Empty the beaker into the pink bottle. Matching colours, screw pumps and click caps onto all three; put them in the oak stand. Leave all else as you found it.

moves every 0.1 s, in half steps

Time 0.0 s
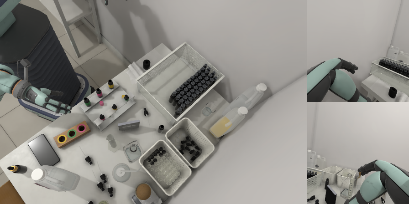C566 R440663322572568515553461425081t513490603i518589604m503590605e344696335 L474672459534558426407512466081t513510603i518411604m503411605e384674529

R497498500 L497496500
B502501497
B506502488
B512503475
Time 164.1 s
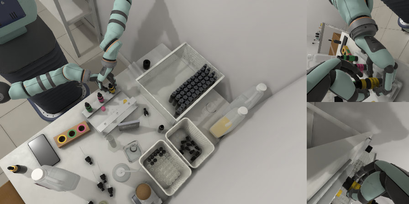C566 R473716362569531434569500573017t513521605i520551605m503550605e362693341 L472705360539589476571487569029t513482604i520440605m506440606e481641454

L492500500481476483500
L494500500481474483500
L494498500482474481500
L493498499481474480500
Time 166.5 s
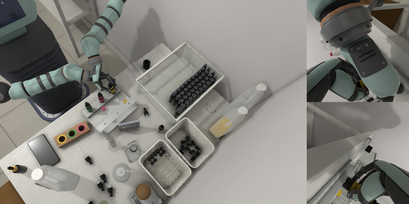C566 R473716362569531434569500573017t512521605i519551605m500549605e362693341 L471705360573561470538499592018t513478605i521448606m506447605e476662462

L500498506500540500500t503469487i497513494m499515493
Rm499486493 L499496504500538500500t501477491i498509497m499511495
L499496504500536500500t501480493i499507498
L499496501499522501500t500477492i499509497m499512495
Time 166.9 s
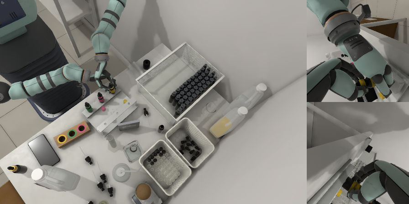C566 R473716361569531434569500572017t512521605i520551605m507550605e362694341 L471706361560561449565499576013t515475604i520449605m505448605e478652466

L497496500500508503500t500475489i498512495m499514493
L496496499t500472488i498513495m499516492
Lt500473488
L496496499500504500500
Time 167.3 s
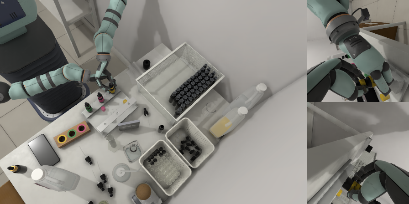C566 R473716361569530434569500572017t512521605i520551605m507550605e362694341 L471706361558562447568500573013t515475604i521450605m504449605e478650466

L497496500500516500500i497512495
L499498501500530500500
L499496501500538500500
L499496501500540500500
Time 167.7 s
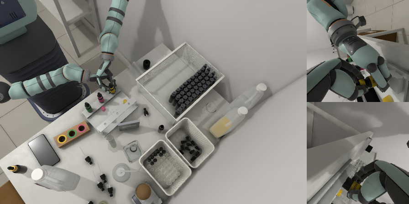C566 R473716361569530434569500572017t512521605i520551605m507550605e362694341 L471706361549562439578499562012t515474604i520450605m504449606e479642465

L500496503499540501500
L500496503499536501500t498474488m500516491
L499496501500524500500
Rt502532487
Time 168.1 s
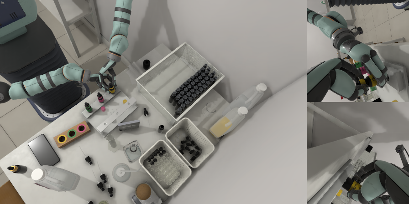C566 R473716361569530434569500572017t512521605i520551605m507550606e362694341 L472705361531561427592500539013t516474603i520449605m506448606e481632459

Lt496475489
hold
L494498497500504500500
L497498497500514500500t495475489
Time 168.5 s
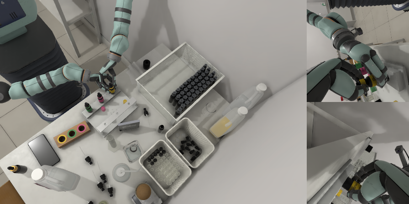C566 R473716361569530434569500572017t512521605i520551605m507550606e362694341 L472705361530562427592500538013t516474603i520449605m507448606e481631458

L499496499500524500500
L499496499500530500500
L497498500500530500500
L496498499500520500500t494475489
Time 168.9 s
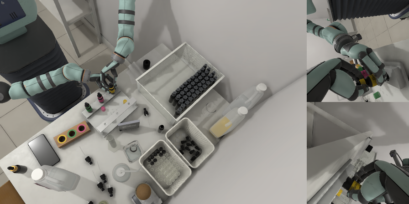C566 R473716361568530434570500572017t513521604i520551605m507550606e362694341 L472705361516561423598500520013t516474603i520449605m507448606e482629453

hold
Rt502532487m498484492 L494496497
hold
L494496497500500500500t493475489i498512495m498517490
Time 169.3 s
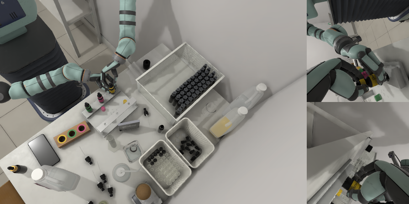C566 R473716361568530434570500572017t513521605i520551605m509550606e362694341 L472705361514562422599500517013t516474603i520449605m507448606e482629452

L493496496500486500500
L490498496500472500500
L490496496500466500500t495475489i499508497
L491496495500464500500
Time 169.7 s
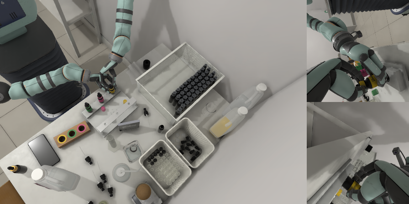C566 R473715361569530434569500572017t513521605i520551605m509550606e362694341 L471706361527562426594500534011t512474603i519453604m509449605e481631457

L493496496500462500500
L493496496499462499500t498474489i499505498
L493496496500462497500t498480493i500501500m496513493
Rt502533486i498487495 L494496497500464497500t498482494i500499501m496512494
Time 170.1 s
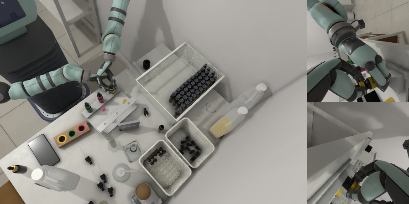C566 R473715361569530435569500573017t513520605i520550605m508549605e362693341 L471706361547562437580500559011t510475604i519454603m508450604e479643465

L499494499499478499500t500481493
Lt501480493
L497494497499498499500
hold
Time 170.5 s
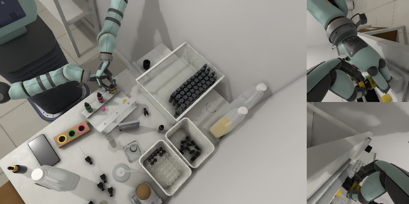C566 R473715362569531435569500573017t512520605i520550605m508549605e362693341 L471706361553562442574500567012t509476604i519453604m506450604e478649467

L497494500
Rt503526491i498492497m496488494 Lt501483495i500501500m498509496
Rt501509498i499497499m498496498 Lt500494499m499503499
Rt500499500i500501500m501500500 Lt500501500i500499500m500499500
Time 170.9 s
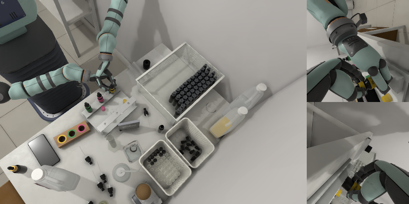C566 R473715362569531435569500573018t512519605i520550605m506549605e362693341 L471706361553562442574500567013t509476604i519453604m506449604e478649467

Rt500499500m501501500 Lt500501500i500498500m501499500
Rt501499500i500502500m501502500 Lt500502500i500497500m501498500
Rt501499500i500503500m501503500 Li500497500m500498500
Rt501497499i500506500m501507499 Lt500505500i500493501m500494500
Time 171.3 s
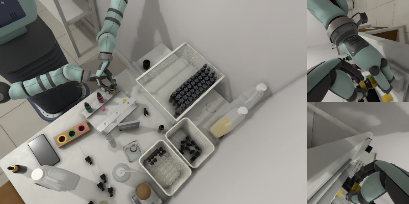C566 R473716362569531435569500573023t512517605i520552605m508552606e362693341 L471705360553562442574500567018t509479605i519450604m507447605e478649467

Rt501493499i500511500m500513499 Lt502506500i500490501m500492501
Rt500496500m498511500 Lt503504500m499493501
Rt500499500 Lt503501500i500494500m499496500
Rt500502500m498502500
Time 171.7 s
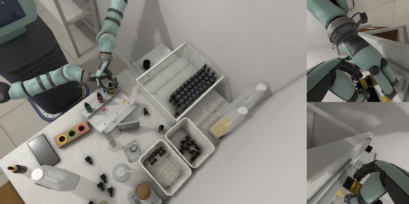C566 R473716362569531434569500573038t513512605i520562605m507564605e362693341 L471705360553562442574500567031t512483605i519441605m506439605e478649467

Rt500503500i500501501
hold
Rm499500500
R496496499
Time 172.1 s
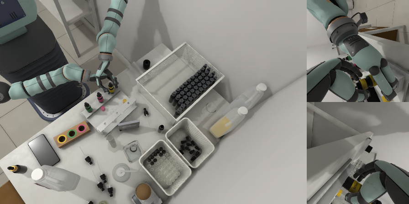C566 R473716362569531434569500573036t513515605i520563606m506564605e362693341 L471705360553562442574500567032t512483605i520439605m506439605e478649467

hold
hold
hold
hold
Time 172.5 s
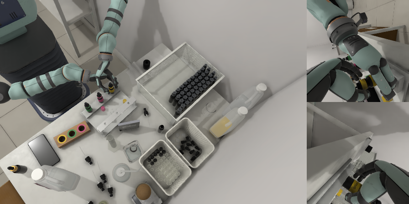C566 R473716361569531434569500573036t513515605i520563606m505564605e362693341 L471705360553562442574500567032t513483605i520439605m506439605e478649467

hold
R486492509t500499500i500501500m500501500 L492482506t500502500i500498500m500498500
R473488518501500501500 L488466511t500504500i500495500m500495500
R456484519503498506500 L485454514503500503500
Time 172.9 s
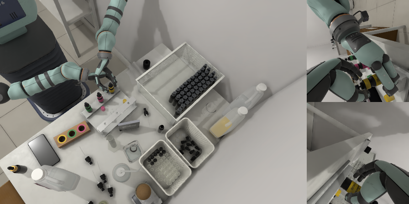C566 R470715363569531435569500573037t513514605i520564606m505565605e360695341 L470702362553562442574500567035t512484605i520437605m506437605e478646468

R440482513506494511500 L486446512506498505500
R430486494509488519500 L499452499514496515500
R428490478511484526500 L516466485521494522500e512414454
R429492468513482528500 L534482471524492524500e511418434
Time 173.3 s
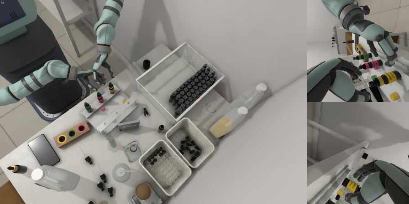C566 R458713364569542441564503577038t513514605i520564606m505565605e352694329 L470694362549570448573501569040t512487605i520434605m506434605e480631464

R432492465513482528500 L546498464525490526500e507428423
R434488465513484528500 L552518461524490524500e507468420
R436486464513484530500 L553536462522490523500e509522433
R438488461513484530500 L545554465524492524500
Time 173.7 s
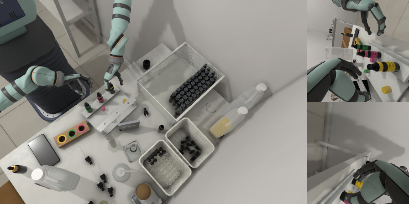C566 R444712357565561454552508585038t513514605i520564606m505565605e345681311 L481697355538586465567500574040t512487605i520434605m506434605e481625449

R441484458514484529500 L534562469522494523500
R441484458513482530500 L519556479514496515500
R441480458513482530500 L505540491
R444478458513484530500 L499518499
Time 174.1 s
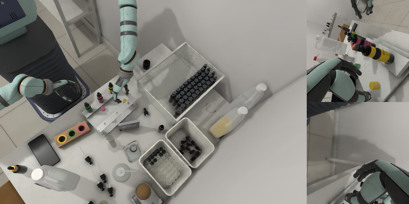C566 R429710347553579470537510592038t513514605i520564606m505565605e339661298 L487711349526594478565500576040t512487605i520434605m506434605e482637440

R445478456513486530500e476422470
R448478456513486530500 L496498502
R451478459511484529500
R460480467510486525500
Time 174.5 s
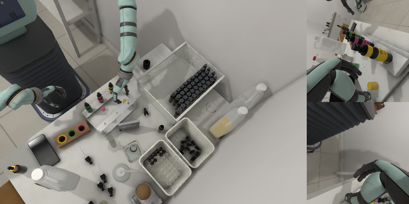C566 R417706339537591483524508597038t513514605i520564606m505565605e334647293 L487712350527594478565500576040t512487605i520434605m506434605e482637440

R469484475508492518500
R484490485503496511500
R494494495502498504500
hold
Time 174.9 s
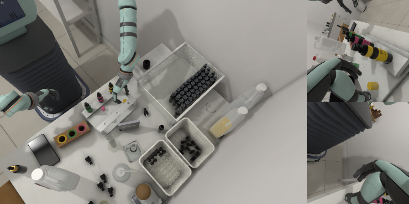C566 R413704335530595488519507598038t513514605i520564606m505565605e332645292 L487712350527594478565500576040t512487605i520434605m506434605e482637440

L499496501
hold
hold
L500506500t500494500i500505500m500505500
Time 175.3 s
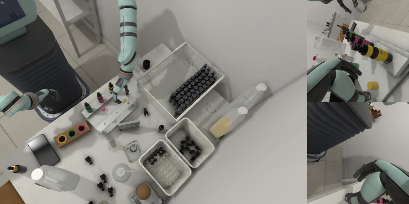C566 R413704335529595488519506598038t513514605i520564606m505565605e332645292 L487712350527594478565500576040t512487605i520434605m506434605e482637440

L500516500
L501524499t500494500
L503526497500498500500t500495500i500504500m500505500
L503524497t500496500i500504500
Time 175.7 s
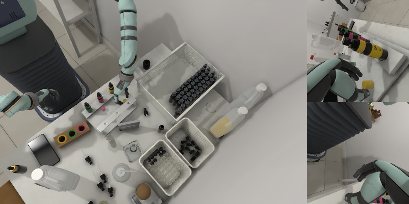C566 R413704335529595488519506598038t513514605i520564606m505565605e332645292 L488716349526594478565500576030t513481605i520439605m506439605e482641439

L501518499t500496500i500504500m500504500
L500508500500500500500t500496500i500504500m500505500
Lt500496500i500504500
Lt500496500i500504500m500505500
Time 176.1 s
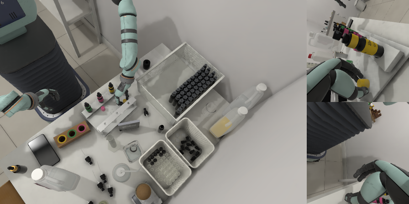C566 R413704335529595488519506598038t513514605i520564606m505565605e332645292 L489720349526594478564500577018t513476605i520444605m506445605e481644438

Lt500495500i500504500m500505500
Lt500495500i500504500m500505500
Lt500500499i500505500m500499500
Lt500496499i500501500m500502499
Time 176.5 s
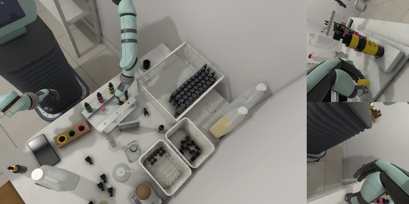C566 R413704335530595488519506598038t513514605i520564606m505565605e332645292 L489720349526594478564500577014t513474605i520448606m506448606e481644438

Lt501491497i500502499m500504498
L497494503t501489497
L494482503t501491498
L493462505i499503499m499505498e503474503
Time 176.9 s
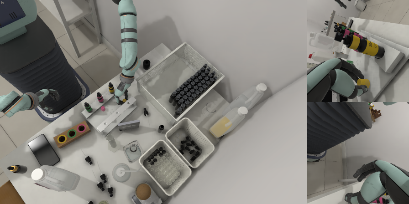C566 R413704335529595488519506598038t513514605i520564606m505565605e332645292 L488720349526594478564500577012t513472604i520448605m506448605e481643439

L488436511500504500500i499504499e504456514
L477416517500508500500e503448524
L463410526500514500500t500491497e500450535
L449412535501522501500t501490497i499505499m500505498e499458540
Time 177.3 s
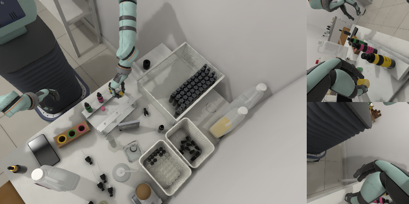C566 R413704335530595488519506598038t513514605i520564606m505565605e332645292 L485705351526594477567500574012t513472605i520448605m505448605e482631445

L443424543501528501500t501489496i499505498m500506498e497464543
L444440544501528501500
L461470532501520501500
L480502517501512501500
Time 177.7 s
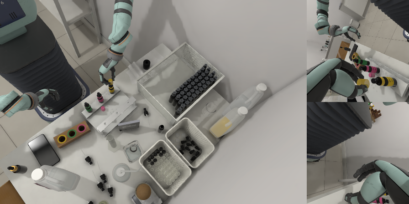C566 R413704335530595488519506598038t513514605i520564606m505565605e332645292 L474691360521594473580500561011t513472604i520448605m505448605e481625453

L490508505
hold
hold
hold
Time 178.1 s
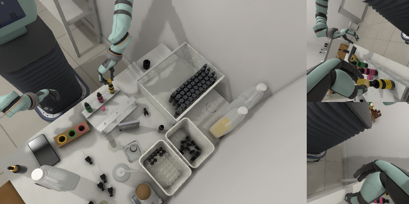C566 R413704335529595488519506598038t513514605i520564606m505565605e332645292 L472693361519594473582500558011t513472604i520448605m505448605e481626453

L497502503501500501500
L500508503504500504500
L500510500
L500510500
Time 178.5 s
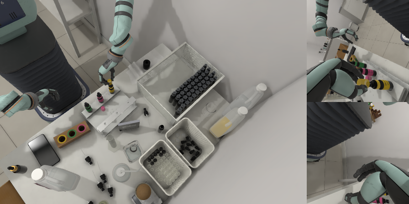C566 R413704335529595488519506598038t513514605i520564606m505565605e332645292 L472694361517595475582500558011t513472604i520448605m505448605e481627452

L499510501
L496508502
L497508500
L497510500
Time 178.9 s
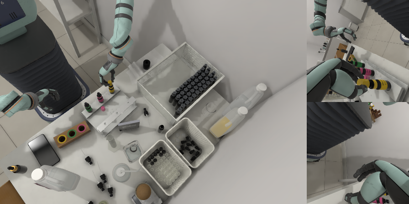C566 R413704335530595488519507598038t513514605i520564606m505565605e332645292 L472697361518595475582500558011t513472604i520448605m505448605e482629452

L499510501
L499508501
Lt500490497
hold
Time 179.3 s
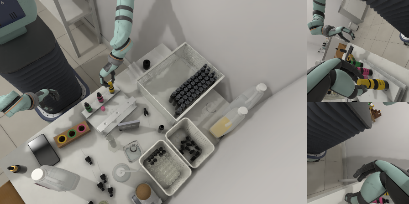C566 R413704335529595488519506598038t513514605i520564606m505565605e332645292 L472699361517595475582500558011t513472604i520448605m505448605e482630451

hold
L497498500
Lt500492498i500504499m500504498
Lt500497500i500501500m500502500
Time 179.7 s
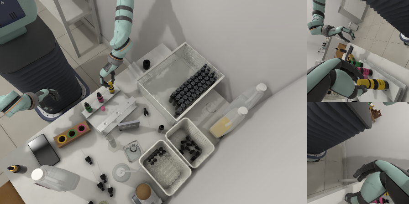C566 R413704335529595488519506598038t513514605i520564606m505565605e332645292 L472699361518595475582500558012t513472604i520448605m505448605e482630451

Lt500501500i500499500m500499500
Li500498500
Lt500501500i500498500m500498500
Lt500502500i500497500m500497500
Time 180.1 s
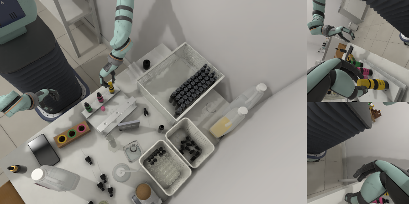C566 R413704335529595488519506598038t513514605i520564606m505565605e332645292 L472699361518595475582500558015t512474605i520447605m505447605e482630451

Lt500506500i500495500m500494500
hold
Lm500497500
hold
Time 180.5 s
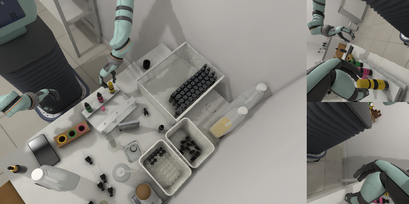C566 R413704335529595488519506598038t513514605i520564606m505565605e332645292 L472699361518595475582500558026t512479605i520442605m505441606e482630451

L499496501
hold
L499494501
L497484500506500505500
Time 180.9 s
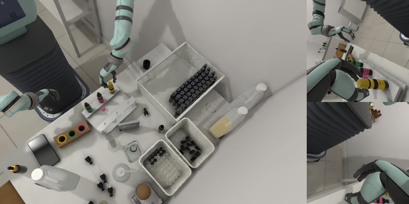C566 R413704335529595488519506598038t513514605i520564606m505565605e332645292 L472699361518595475582500558026t512480605i520441605m505441606e482630451

L499474499515500511500
L500474497522500514500
L498480496526500518500e500492455
L497484494525500517500
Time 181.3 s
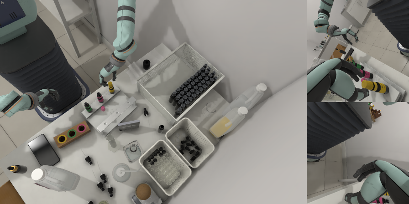C566 R413704335529595488519507598038t513514605i520564606m505565605e332645292 L472695361509599487582500558026t512480605i520441605m505441606e482628446

L498486496521500513500
L499492499512500508500
hold
hold
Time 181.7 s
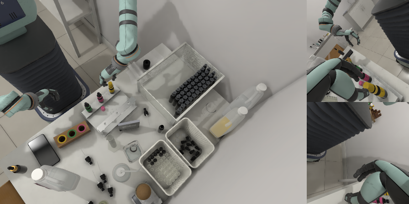C566 R413704335529595488519506598038t513514605i520564606m505565605e332645292 L472694361500600499582501558026t512480605i520441605m505441606e482628441

L499496501501500499500
hold
L497498500500500500500t500493500i500504500m500506500
hold
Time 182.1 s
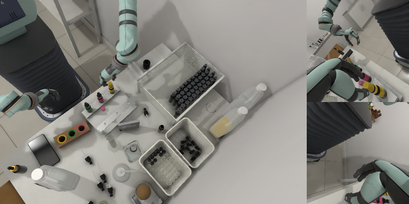C566 R413704335529595488519506598038t513514605i520564606m505565605e332645292 L472694361500600500582500558024t512479605i520442605m505442606e482627441

L499498501i500504500m500506500
Lt500495500i500504500m500506500
Lt500495500i500504500m500506500
Lt500495500i500504500m500506500
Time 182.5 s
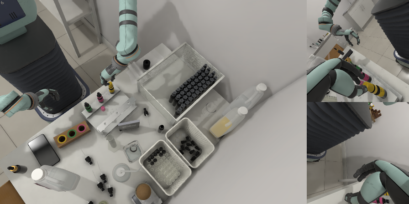C566 R413704335529595488519506598038t513514605i520564606m505565605e332645292 L472694361500600499582500558012t512472605i520447605m505449606e482628441

Lt500495499i500504500m500506499
Lt500495499i500504500m500506499
Lt500495500i500505500
Li500505500m500503500
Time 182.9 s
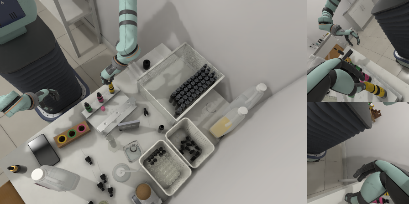C566 R413704335529595488519506598038t513514605i520564606m505565605e332645292 L472694361500600500582500558000t513466604i520452605m505457605e482628441

Lt500497500i500505500
Lt500499500i500502500m500501500
Lt501487495i498506498m499507497
Lt502481492i498508496m499509495
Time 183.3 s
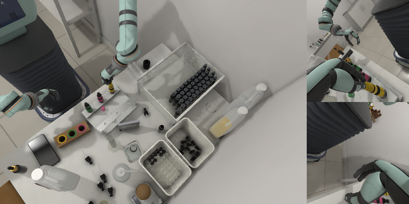C566 R413704335529595488519506598038t513514605i520564606m505565605e332645292 L472694361500600500582500558000t513465605i520456605m505457606e482628441

L497498500t503478490i497509496m499511494
L497500500t501488495i499505498m500506497
L499502501t500498499i499501499m500502499
L499502501t500500499i501500500m500500499
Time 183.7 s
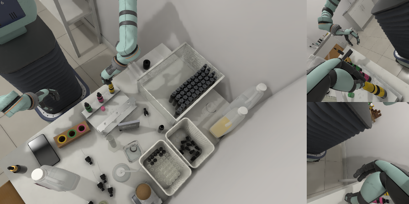C566 R413704335529595488519506598038t513514605i520564606m505565605e332645292 L472694360500600500582500558000t513461604i520456605m505459605e482628440

L499506501m499500500
L499510501i500501500
L499510501
L499514501t500491497i498505498m500504498
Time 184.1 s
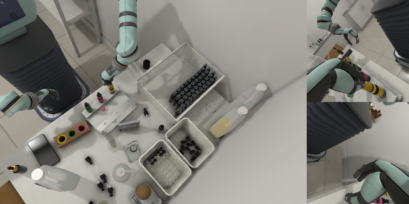C566 R413704335530595488519507598038t513514605i520564606m505565605e332645292 L472696361500600499582500558000t513463603i521456605m504459605e482629440

L499520501t503474487i496513494m499512493
L499524501t506462473i495520489m498518487
L501526501t507463471i495522487m498518486
L503526500t506465472m498517487
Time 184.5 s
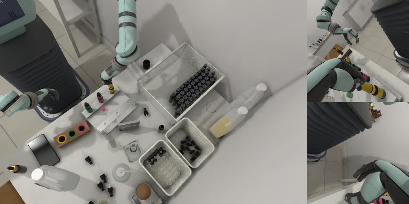C566 R413704335530595488519506598038t513514605i520564606m505565605e332645292 L472697361500600499582500558000t512454600i518460603m504467599e482630440

Lt507470476i496516490m499510493
Lt506475480i497513492m499503500
L496498504t506480483m500499504
L496492504t506481484
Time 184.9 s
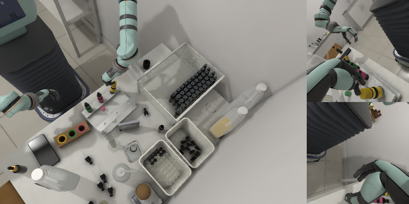C566 R413704335529595488519506598038t513514605i520564606m505565605e332645292 L472699360500600499582500558000t512445596i518463601m503475593e482631440

L497488503
L499486501t506481484m500502500
L499484501t505483486i497511493m499502498
L497482500t503488493i499508495m499499500
